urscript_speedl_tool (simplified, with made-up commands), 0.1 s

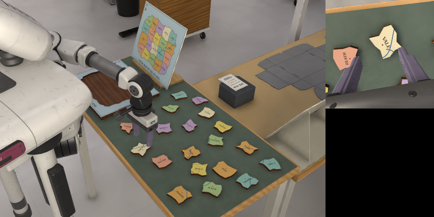R -74 899 965, -1 100 0, -67 0 74, 60. Base. Camera 973, 0 62 78, 100 1 0

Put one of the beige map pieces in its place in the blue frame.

speedl(in_tool([-0.047, -0.202, 0.069, 0.01, -0.01, 0.13]), a=5)
rq_move(116)
set_base([0.000, 0.000, 0.00])
